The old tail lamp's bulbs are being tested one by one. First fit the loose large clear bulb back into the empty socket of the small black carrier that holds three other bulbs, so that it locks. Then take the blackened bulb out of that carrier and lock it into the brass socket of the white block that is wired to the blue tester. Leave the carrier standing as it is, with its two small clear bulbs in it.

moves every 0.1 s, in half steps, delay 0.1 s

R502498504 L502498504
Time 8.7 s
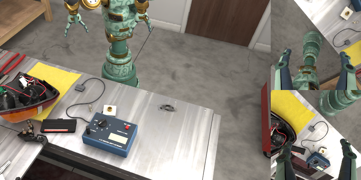C546 R442656483500600500590500543084t500451596i500549597e396605525 L513647475500600500409500458083t500550596i500451597e561614516

R500498502
R496500498498504498500e494510495
R493502491494508495500e486524497
R490504485493512491500e481538494 L500500502
R488506477493516489500e477550489
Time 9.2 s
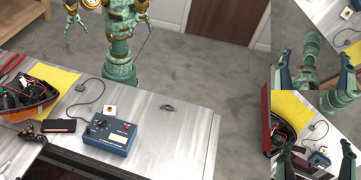C546 R441657481503600498592498539084t500450596i500549597e393610525 L514647475500600500409500457083t500550596i500451597e561614516

R489510469491518489500e476562481
R494514463489518489500e479572472
R501516458489518489500e486572462
R509516453489518489500e495574451
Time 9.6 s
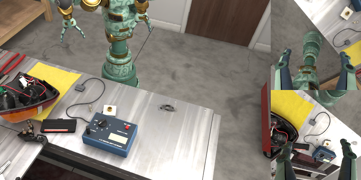C546 R439660473511599490596492526084t500450596i500549597e389625519 L513647475500600500409500457083t500550596i500451597e561614516

R519512450489516493500e504568442
R528506447488514497500e515554433
R534500445488512501500e523538432
R538494450485510504500 L502498504
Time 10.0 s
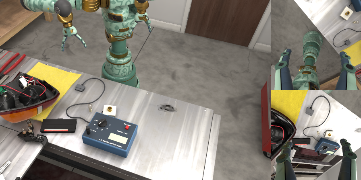C546 R444662460514597480598489516084t500450596i500549597e391637505 L513647475500600500409500457083t500550596i500451597e561614516

R537486456483510506500
R534480461483508508500e534502447 Le498500500
R530478467485508508500e533492457
R523478474485506508500e528488467
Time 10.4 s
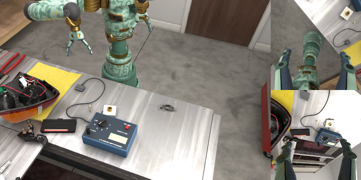C546 R452659449506594467600497509084t500450596i500549597e398638494 L513647475500600500409500457083t500550596i500451597e561614516

R516484486489504505500e518492480
R509490495494502503500e511496489
Re507498495
hold
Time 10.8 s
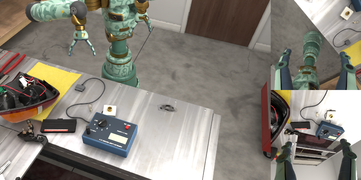C546 R454657446502592462600500507084t500450596i500549597e400637491 L513647475500600500410500457083t500550596i500451597e561614516

hold
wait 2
R502496504
R501496506
R501496506
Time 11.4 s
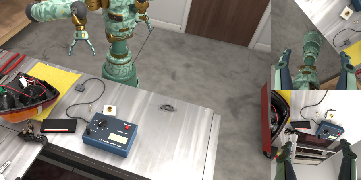C546 R454656446502592462600500507084t500450596i500549597e400636491 L513647475500600500409500457083t500550596i500451597e561614516

hold
hold
R507510489496504500500t500501500i500498500
R511522475492510499500t500511500i500488500
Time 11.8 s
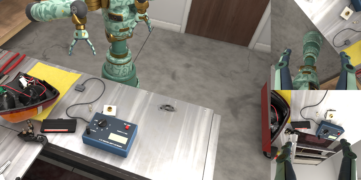C546 R455657445502592461600500506084t500451596i500549597e401637491 L513647475500600500409500457083t500550596i500451597e561614516

R511528469490512499500t500512500
R514528467488512501500t500511499i500489499
R514528467488510501500t500508499i500490499
R514528467488510501500t500506500i500489500
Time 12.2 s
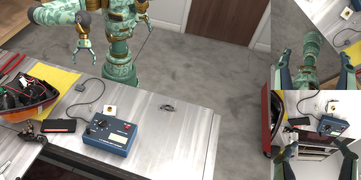C546 R457664437499588453600500497059t500465596i500534597e404638487 L513647475500600500409500457083t500550596i500451597e561614516

R513528469488510501500t500505500i500488500
R511524473490510499500t500505500i500495500
R508512485494506499500t500506500i500495500
Rt500507500i500497500
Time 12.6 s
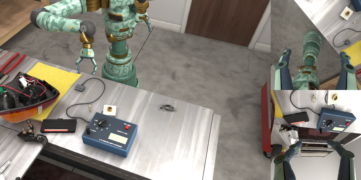C546 R459669431495585448600500490043t500471596i500525597e407640484 L513647475500600500409500457083t500550596i500451597e561614516

Rt500499500i500494499
Rt500513497i500476492
Rt500505499i500493499
R502506502t500518496i500482494e502508496 L502506502e498514496
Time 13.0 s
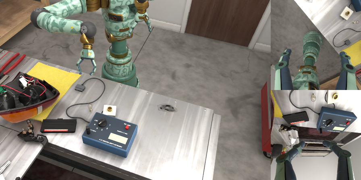C546 R459669431495585448600500490018t500481595i500510593e407640484 L513647475500600500409500457083t500550596i500451597e561614516

R502518502t500497501i500512503e502526496 L502518502e501530492
R500528502i500512503e503544494 L502530502e501544490
R500540502e503554494 L500540504e503552490
R502548502e503558494 L502548504e503558490
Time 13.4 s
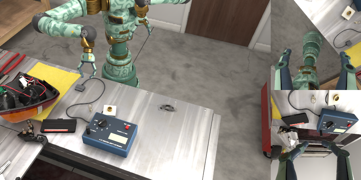C546 R459676431495585448600500490029t500479596i500519596e407648484 L514654475500600500409500457083t500550596i500451597e561623514

R502550504e503558494 L502550502e505558490
R502546504e502556496 L502548502e503556490
R500538504e503550494 L500538504e501548492
R500538502e503550494 L500538504e501548492
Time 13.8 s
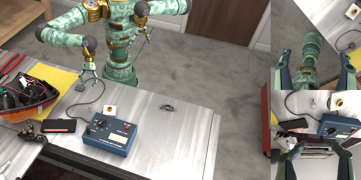C546 R459687431495585448600500490033t500478596i500521597e407660483 L514665474500600500410500457083t500550596i500451597e562635513

R500542502e505552494 L502544504e503552490
R502536502e505546494 L502538504e503546492
R502534504e505542494 L502534502e501542492
R502534504e503544494 L500534502e501544492
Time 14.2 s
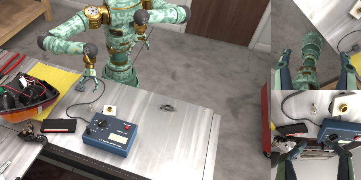C546 R460696431495585448600500490033t500478596i500521597e407671483 L514674475500600500409500457083t500550596i500451597e563645511

R500538504e503548494 L500538504e501546492
R500540502e503552494 L502542504e503550490
R500538502e505550494 L502540504e503550490
R502534504e505546494 L500534504e501546490
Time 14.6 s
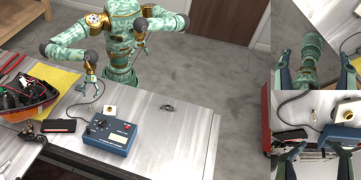C546 R459705431495585448600500490033t500478596i500521597e407681482 L514683475500600500409500457083t500550596i500451597e564656509

R502528504e505544494 L500528504e501540492
R500516504e505540492 L502518504e499534492
Re505524494
L500498504
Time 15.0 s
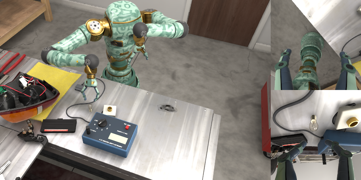C546 R459709431495585448600500490033t500478596i500521597e407689481 L514687475500600500409500457083t500550596i500451597e564662508

hold
hold
hold
hold
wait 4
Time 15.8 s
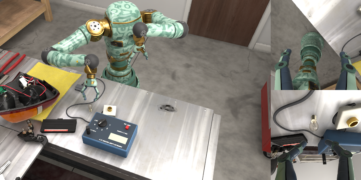C546 R459709431495585448600500490033t500478596i500521597e407689481 L513687475500600500409500457083t500550596i500451597e564662508

hold
R498518500
R494538497498500500500
R496546500
R500546502
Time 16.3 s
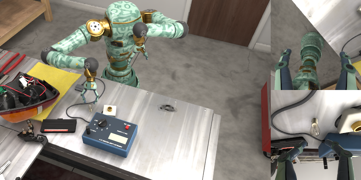C546 R459716430495585447600500490033t500478596i500521597e406690483 L513687475500600500410500457083t500550596i500451597e564662508

R502538502
R502530502
R500522504
R500514504
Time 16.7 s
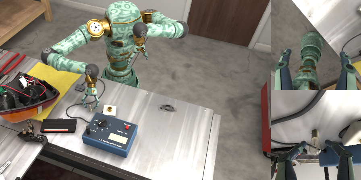C546 R459724430495585447600500490033t500478596i500521597e406692484 L513687475500600500410500457083t500550596i500451597e564662508

hold
R502500502
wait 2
Rt500504500i500495500
hold
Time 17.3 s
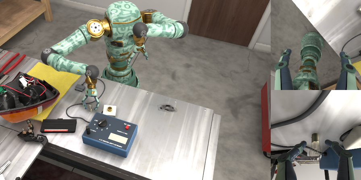C546 R459725430495585447600500490033t500478596i500521597e406692484 L513687475500600500410500457083t500550596i500451597e564662508

Rt500504500i500495500
Rt500504500i500495500
Rt500504500i500495500
Rt500504500i500495500
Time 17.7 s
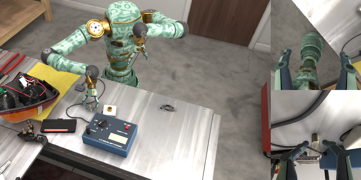C546 R459725430495585447600500490021t500483596i500515597e406692484 L513687475500600500410500457083t500550596i500451597e564662508

Rt500504500i500495500
Rt500504500i500495500
Rt500504500i500495500
Rt500501500i500497499
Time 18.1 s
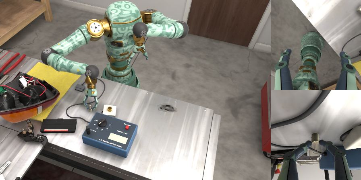C546 R459725430495585447600500490013t500487596i500511597e406692484 L513687475500600500409500457083t500550596i500451597e564662508

Rt500505498i500491496
Rt500506497i500489495
Rt500508497i500489495
hold
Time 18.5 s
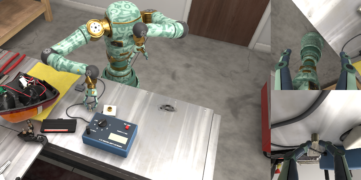C546 R459725430495585447600500490011t500488596i500509596e406692484 L513687475500600500410500457083t500550596i500451597e564662508

R500494502i500490496
R500474502
R496452498
R478442482496504502500
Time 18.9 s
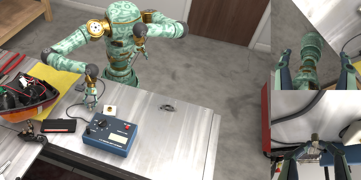C546 R458719430495585447600499491011t500488596i500509596e406691484 L513687475500600500409500457083t500550596i500451597e564662508

R458440461494508501500
R443450448490510501500
R434464439488510501500
R430478436490510503500
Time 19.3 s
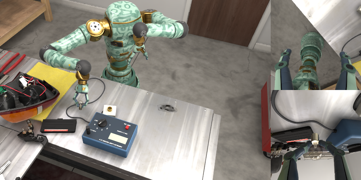C546 R446709418491581442599499484011t500488596i500509596e404687485 L513687475500600500410500457083t500550596i500451597e564662508

R431488434490512503500
R429494432488514503500
R431498434488512503500
R434500439488510503500
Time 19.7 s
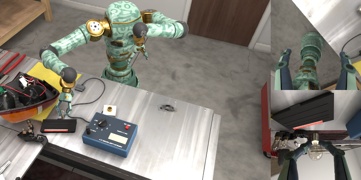C546 R430708403484576437597500475011t500488596i500509596e405688483 L513687475500600500410500457083t500550596i500451597e564662508

R440500445490510503500
R449506452492510503500
R456510459492508503500
R463512466494506501500
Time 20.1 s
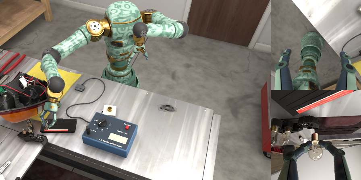C546 R418709391478571433595500468011t500488596i500509596e409690480 L513687475500600500410500457083t500550596i500451597e564662508

R471512475496506502500
R485508488
R496500500
R500496504498500500500
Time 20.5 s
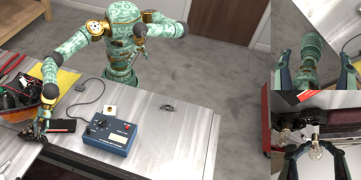C546 R413711387475570433594500465011t500488596i500509596e412691478 L513687475500600500410500457083t500550596i500451597e564662508

hold
R502498502
hold
R502500502502500500500t500509497i500487495
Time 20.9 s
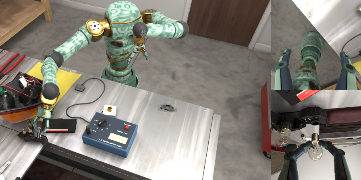C546 R413711387475569432594499465011t500488596i500509596e412692478 L513687475500600500410500457083t500550596i500451597e564662508

R500512500519500492500t500514494i500480490
R500522496532500485500t500516492i500477487
R502522498521498490500t500516492
R502516502
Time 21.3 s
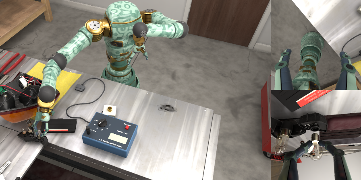C546 R413716386481580444594498466009t500489596i500509597e418691473 L514687475500600500410500457083t500550596i500451597e564662508

R500510504502500500500t500516492
R502506504
R503502506
R503498508
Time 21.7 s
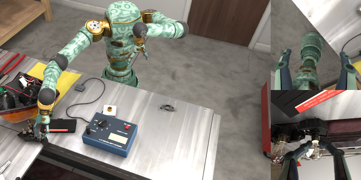C546 R414718386481581444594499466009t500489596i500509597e418692473 L513687475500600500409500457083t500550596i500451597e564662508

R499498506504500496500
R500500502513500495500
R500500498519500494500
R496500496521502492500
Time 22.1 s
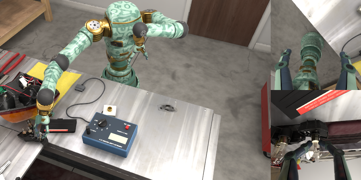C546 R413719386484586452594498466009t500489596i500509597e423690470 L513687475500600500410500457083t500550596i500451597e564662508

R500500500519502494500
R503498506510500497500
R501496508504500498500
R501498508
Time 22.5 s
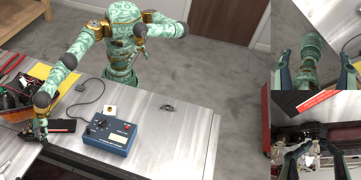C546 R413719385487591460594498465009t500489596i500509597e434682464 L513687475500600500409500457083t500550596i500451597e564662508

hold
hold
hold
hold
Re519486494
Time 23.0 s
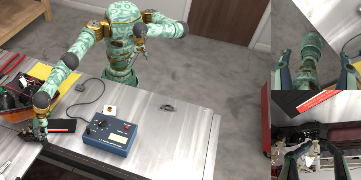C546 R413719385487591460594498465009t500489596i500509597e434682464 L513687475500600500409500457083t500550596i500451597e564662508

hold
hold
hold
hold
hold
